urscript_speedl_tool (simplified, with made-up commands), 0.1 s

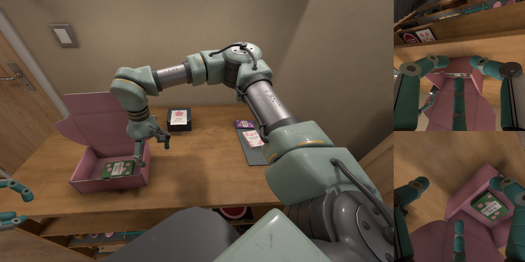R -163 411 354, 0 100 0, -95 0 -33, 99, tips 0 -58 147, 50 29 147, -49 28 147. L -418 380 141, 34 91 26, -88 40 -25, 38, tips 0 27 147, 23 -13 146, -23 -14 147. Base. Head -33 42. Camera 530, 0 67 74, 100 0 0

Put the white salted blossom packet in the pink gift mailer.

right: speedl(in_tool([0.057, -0.208, -0.002, 0.02, -0.02, -0.69]), a=5)
right: rq_move(77)
right: set_thumb([0.000, 0.000, 0.000])
right: set_index([0.000, 0.000, 0.000])
right: set_middle([0.000, 0.000, 0.000])
left: speedl(in_tool([0.000, 0.000, 0.000, 0.00, 0.00, 0.00]), a=5)
left: rq_move(186)
left: set_thumb([0.000, 0.000, 0.000])
left: set_index([0.000, 0.000, 0.000])
left: set_middle([0.000, 0.000, 0.000])
set_base([0.000, 0.000, 0.00])
set_head([0.00, 0.00])
